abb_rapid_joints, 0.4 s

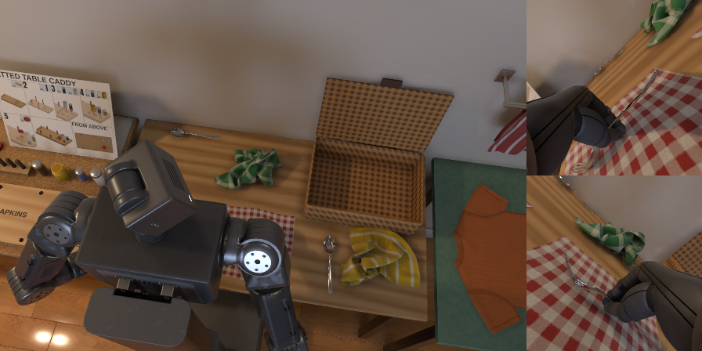R joints -37 19 -23 115 -39 -35 54, 282 -150 23, 21 0 -98, 98 0 21, 0, tips 13 36 104, 19 41 105, 4 40 104, -11 37 102, -23 39 91. L joints -29 35 -36 115 -42 -45 74, 286 169 23, 21 0 -98, -98 0 -21, 0, tips 10 -35 104, 17 -39 104, 3 -41 105, -11 -40 102, -23 -43 91. Torso joints 855. Base. Camera -208 -252 1420, 45 6 -89, 15 -99 1
T_ROB_R: MoveAbsJ [-37.0,18.7,-23.2,114.9,-39.4,-35.5,54.0], vmax, fine, tool0;
T_ROB_R: g_MoveTo 0.0;
T_ROB_R: Set_thumb [12.6,36.2,103.8];
T_ROB_R: Set_index [19.1,41.3,105.2];
T_ROB_R: Set_middle [3.8,40.0,104.1];
T_ROB_R: Set_ring [-10.5,36.7,101.6];
T_ROB_R: Set_little [-23.1,39.2,91.4];
T_ROB_L: MoveAbsJ [-28.5,34.8,-36.4,115.0,-42.5,-45.5,73.8], vmax, fine, tool0;
T_ROB_L: g_MoveTo 0.0;
T_ROB_L: Set_thumb [10.1,-35.0,103.9];
T_ROB_L: Set_index [17.1,-38.7,104.3];
T_ROB_L: Set_middle [3.1,-41.1,105.1];
T_ROB_L: Set_ring [-10.7,-40.2,101.8];
T_ROB_L: Set_little [-23.4,-43.1,91.3];
Set_torso [854.7];
Set_base [0.0,0.0,0.0];

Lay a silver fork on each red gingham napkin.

T_ROB_R: MoveAbsJ [-37.0,18.6,-23.2,114.6,-39.6,-35.3,54.1], vmax, fine, tool0;
T_ROB_R: Set_thumb [13.1,35.6,103.9];
T_ROB_R: Set_index [19.1,41.5,105.2];
T_ROB_R: Set_middle [3.8,40.0,104.2];
T_ROB_R: Set_ring [-10.1,37.2,101.7];
T_ROB_R: Set_little [-23.1,39.7,91.9];
T_ROB_L: g_MoveTo 5.9;
T_ROB_L: Set_thumb [12.6,-25.0,104.4];
T_ROB_L: Set_index [18.1,-52.3,106.3];
T_ROB_L: Set_middle [3.6,-53.3,105.6];
T_ROB_L: Set_ring [-11.0,-54.1,103.0];
T_ROB_L: Set_little [-24.4,-55.8,92.4];
Set_base [0.1,-0.1,0.0];
